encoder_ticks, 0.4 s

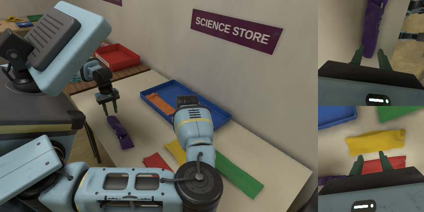R joints 126 50 -95 101 89 -86 55, 543 -271 127, 9 -1 -100, -6 -100 1, 45. L joints 117 46 -91 122 91 -79 -23, 419 144 91, -3 -18 -98, -99 15 0, 40. Torso joints 368. Base. Camera 116 -570 714, 53 58 -62, 75 -66 2
3477,2619,968,3201,3059,1071,2672,45,3384,2573,1008,3440,3084,1151,1790,40,368,0,0,2048

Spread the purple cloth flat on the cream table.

3477,2620,968,3201,3059,1071,2671,45,3384,2572,1008,3441,3084,1151,1791,40,368,-2,47,2048
